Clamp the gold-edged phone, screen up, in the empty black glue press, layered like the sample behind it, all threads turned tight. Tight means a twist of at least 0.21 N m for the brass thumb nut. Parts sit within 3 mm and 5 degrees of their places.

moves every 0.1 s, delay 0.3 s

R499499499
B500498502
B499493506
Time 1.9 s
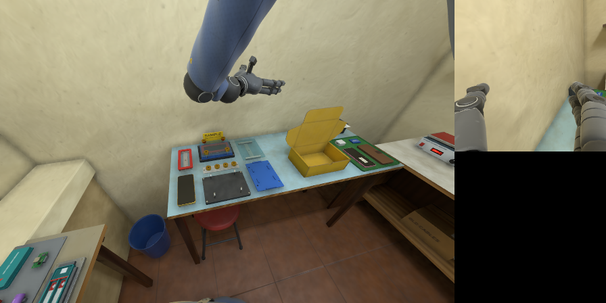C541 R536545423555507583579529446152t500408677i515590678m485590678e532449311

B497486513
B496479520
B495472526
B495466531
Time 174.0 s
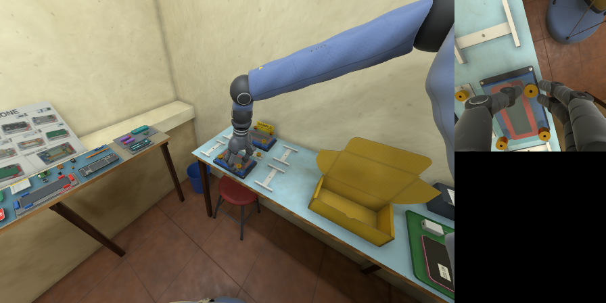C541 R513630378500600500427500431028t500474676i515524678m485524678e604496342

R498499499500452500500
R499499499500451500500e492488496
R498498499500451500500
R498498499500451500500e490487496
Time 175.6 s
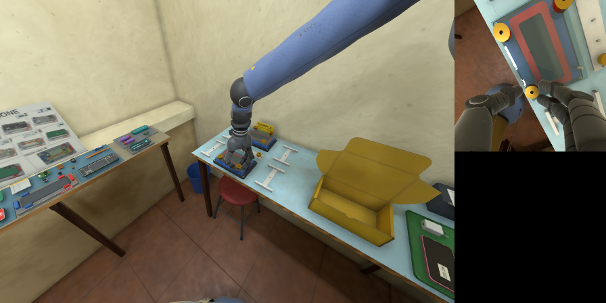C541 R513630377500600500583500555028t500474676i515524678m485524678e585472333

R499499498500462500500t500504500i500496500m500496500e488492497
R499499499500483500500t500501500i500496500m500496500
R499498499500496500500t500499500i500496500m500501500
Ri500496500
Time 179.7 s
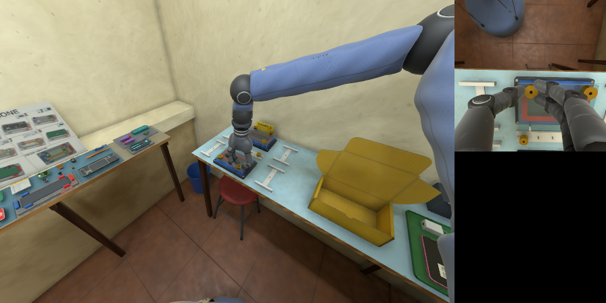C541 R513630377500600500436500577015t500479676i515516677m485518677e611511345

Rt500498500i500502500m500501500e495488497
R498497499t500497500i500503500m500503500e495488497
R502488503500490500500t500496500i500504500m500504500e500485494
R508473509500476500500t500494500i500509500m500508500e504477488
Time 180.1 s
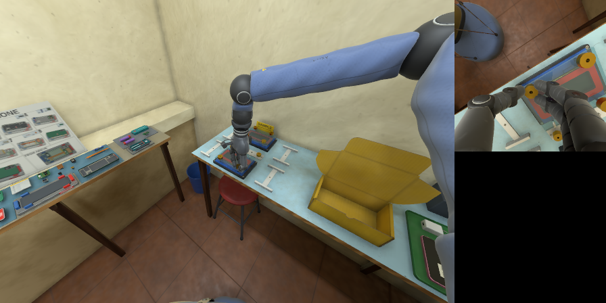C541 R513630377500600500472500596017t500478676i515516677m485519677e610509345

R514473514500466500500i500509500e507479487
R518485519500462500500e507487490
R520495522500461500500i500504501m500502501e505492493
R519499521500461500500m500501501e503493495
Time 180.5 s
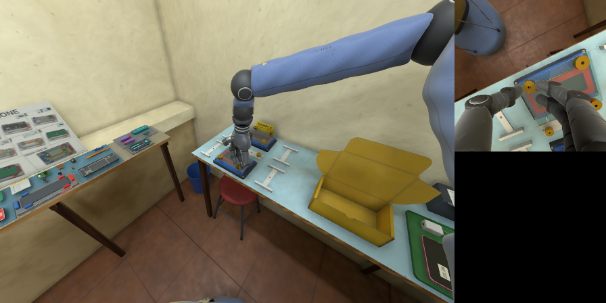C541 R516623380500600500450499587028t500473676i515522677m485524677e611500340

R517499519500462499500e503496497
R516498517500463499500e505502499
R517499517500462500500e505501498
R518499519501461500500e502496497
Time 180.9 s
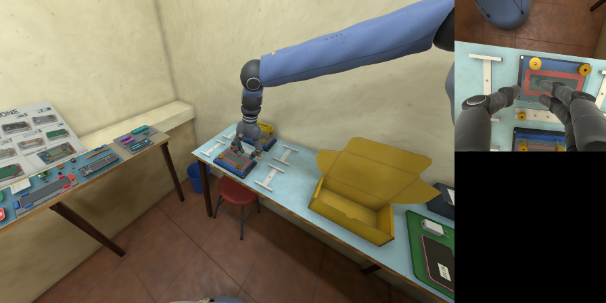C541 R524621389500600500410500544035t500471676i515528678m485528678e613496338

R518499520501460500500e499493497
R519499521500459500500e497493497
R521499523500459500500e496493497
R521503522501461500500e496496500
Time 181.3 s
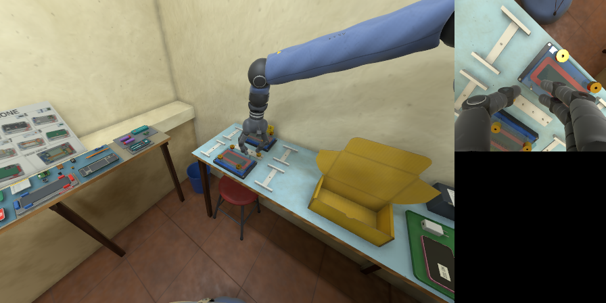C541 R532621398500600500401500487035t500471676i515528678m485528678e614494336

R518514519501466500500e500510506
R513523514501474499500e507528512
R506525506501487499500e510533512
R501519501
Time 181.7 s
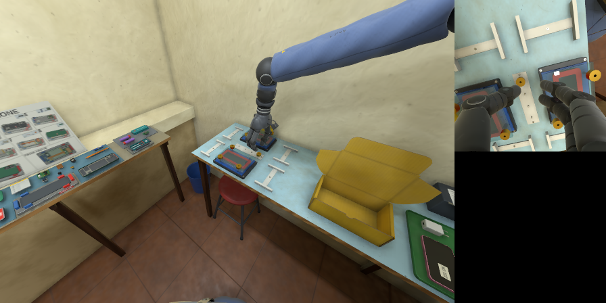C541 R542623408499600499426499433035t500471676i515528678m485528678e613493336

R498509498
hold
R498498499500500500500
hold
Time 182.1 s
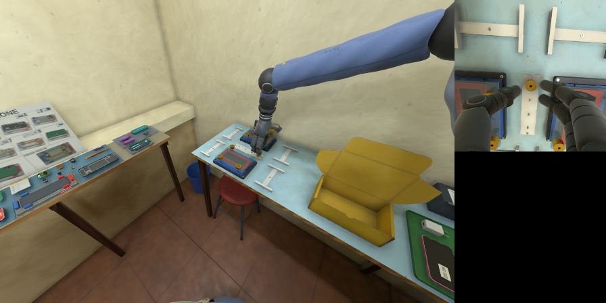C541 R544633410500600500438500421035t500471676i515528678m485528678e615502339

hold
R500507500
R500515500
R499516500
